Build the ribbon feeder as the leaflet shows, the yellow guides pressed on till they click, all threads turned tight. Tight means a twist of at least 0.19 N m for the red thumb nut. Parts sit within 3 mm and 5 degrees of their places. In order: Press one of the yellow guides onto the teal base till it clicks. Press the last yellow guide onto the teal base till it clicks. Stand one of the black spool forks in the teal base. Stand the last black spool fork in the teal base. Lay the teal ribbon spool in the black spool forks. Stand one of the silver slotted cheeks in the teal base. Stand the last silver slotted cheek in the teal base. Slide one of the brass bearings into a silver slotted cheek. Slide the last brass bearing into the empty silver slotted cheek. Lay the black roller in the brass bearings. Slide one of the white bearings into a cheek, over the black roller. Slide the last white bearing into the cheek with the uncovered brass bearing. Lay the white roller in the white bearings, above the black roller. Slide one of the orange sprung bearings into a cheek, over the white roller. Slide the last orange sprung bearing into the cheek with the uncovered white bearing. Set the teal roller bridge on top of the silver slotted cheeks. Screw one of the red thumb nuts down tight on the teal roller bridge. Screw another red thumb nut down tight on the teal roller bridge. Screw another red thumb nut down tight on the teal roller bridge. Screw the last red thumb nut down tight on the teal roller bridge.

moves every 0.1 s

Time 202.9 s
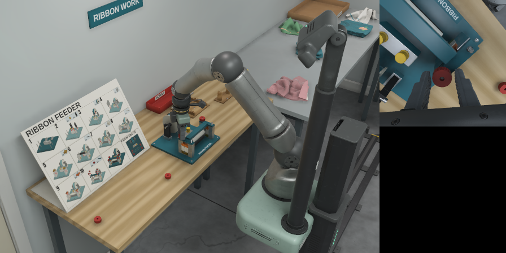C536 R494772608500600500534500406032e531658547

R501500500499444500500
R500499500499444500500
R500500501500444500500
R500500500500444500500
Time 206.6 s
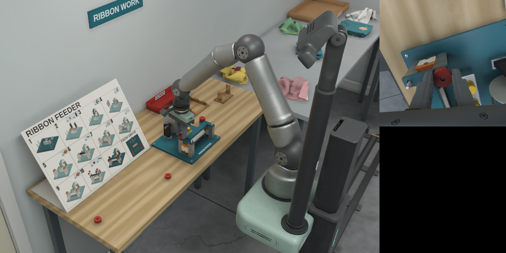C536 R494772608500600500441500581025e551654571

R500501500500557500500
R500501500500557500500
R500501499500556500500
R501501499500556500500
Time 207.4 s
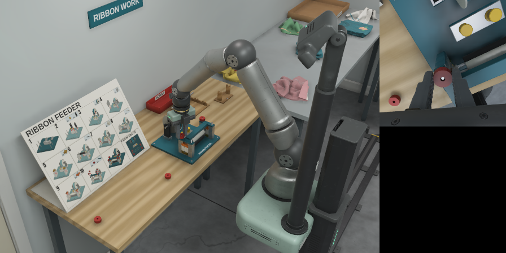C536 R494772608500600500590500543025e542654561

R500501499500556500500
R500501499500556500500
R500501499500557499500
R500501499500557499500e486505483
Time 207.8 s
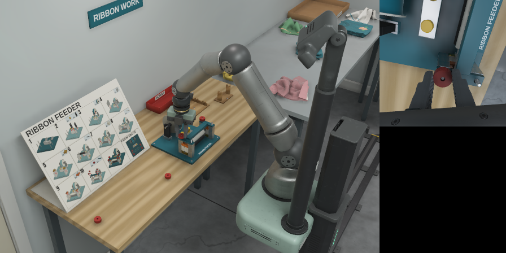C536 R494772608500600500591500458025e538655555

R500501499500556500500
R500501499500556500500
R500501499500556499500
R500501499500557499500
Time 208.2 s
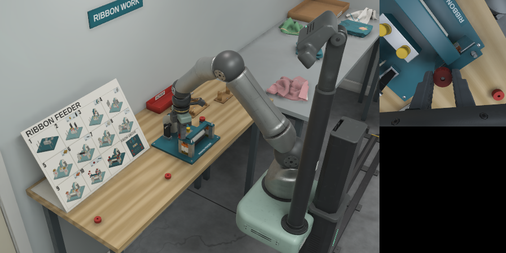C536 R494772608500600500537500407025e532657548

R500501499500557500500
R501501499500556500504
R501501499500557499500
R501501499500558499500
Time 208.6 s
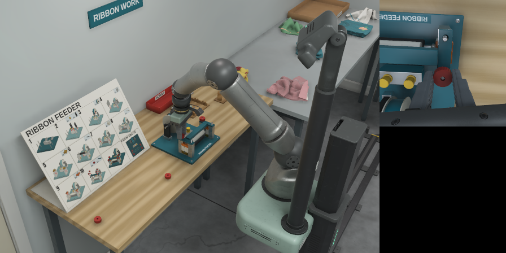C536 R494772608500600500444500417025e526661542

R500501499500554500500
R500501499500533500490
R500501499500511500500
R500501500500502500500
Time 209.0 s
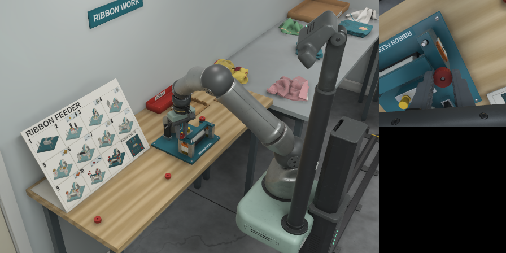C536 R494772608500600500416500446024e522664537

R500501500500500500504
hold
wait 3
R500501500500500500510
R500501500500500500508
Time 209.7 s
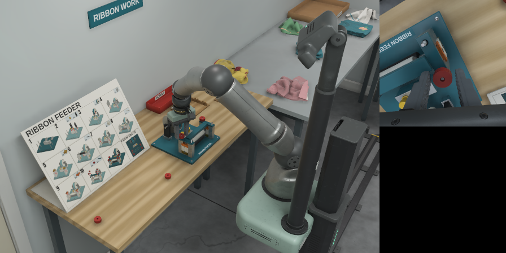C536 R494772608500600500415500447034e522664537

hold
hold
hold
hold
R498486498500497500500
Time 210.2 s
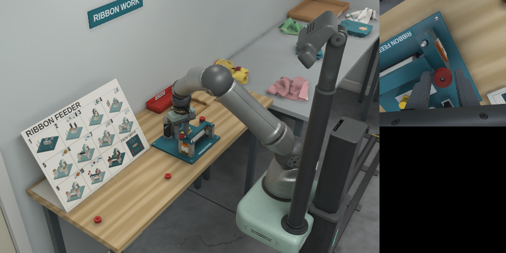C536 R494772608500600500416500446032e522664537

R494474492500492500500
R483481476500478500500
R471497461500463500500
R465506454500456500500
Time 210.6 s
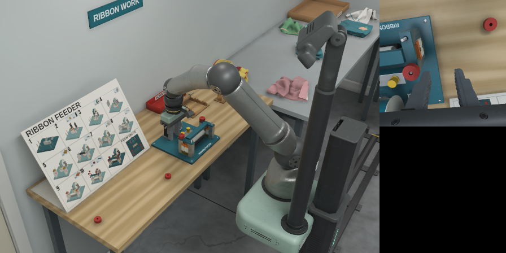C536 R484766596500600500445500417032e527660532

R465508453500455500503
R465509453500455500500
R465509452499456500500
R465509454499456500500
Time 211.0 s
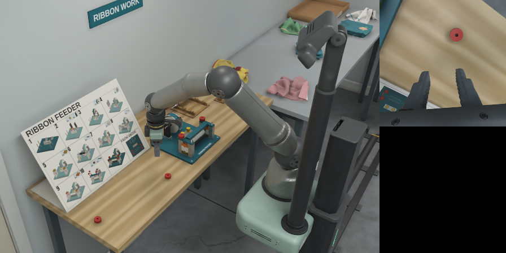C536 R468770575500600500511500401035e526660527

R465510454500456500500
R466509453500456500500e490510489
R466509453500456501500e489512490
R465510454499456501500e487514493
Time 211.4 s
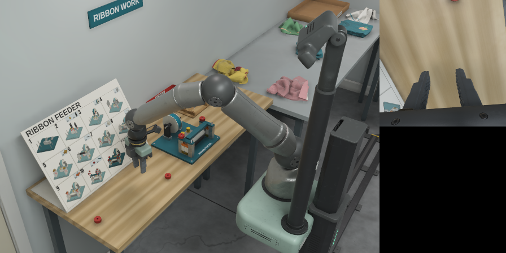C536 R452774554500600500572500431035e522665523

R465509454499455500503
R465509453500455500500
R466509453500456501500
R466509454500456500500
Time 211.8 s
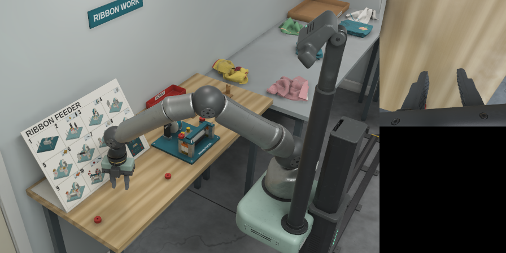C536 R436778533500600500600500493038e515673520

R465509454500456500500
R465511454499456500500
R468513457499459500500
R477520469500470501500
